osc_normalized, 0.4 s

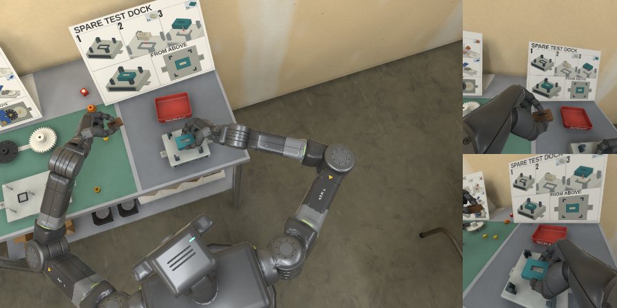R 518 -77 53, -5 70 -71, 100 -1 -8, 21, tips 15 22 124, 15 72 125, 7 45 63, -10 42 56, -22 42 51. L 592 122 178, 16 -69 -71, -98 -21 -1, 8, tips 15 -31 124, 16 -64 125, 6 -45 63, -10 -43 56, -22 -42 51. Base. Camera 0 -53 1304, 32 -11 -94, -33 -94 0

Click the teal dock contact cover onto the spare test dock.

[-0.025, 0.018, -0.014, -0.009, -0.031, 0.007, 0.87, 0.000, 0.000, 0.000, 0.000, 0.000, 0.000, 0.000, 0.000, 0.000, 0.000, 0.000, 0.000, 0.000, 0.000, 0.000, 0.000, 0.000, 0.000, 0.000, 0.000, 0.000, 1.00, 0.000, 0.000, 0.000, 0.000, 0.000, 0.000, 0.000, 0.000, 0.000, 0.000, 0.000, 0.000, 0.000, 0.000, 0.000, 0.000, 0.000, 0.000]
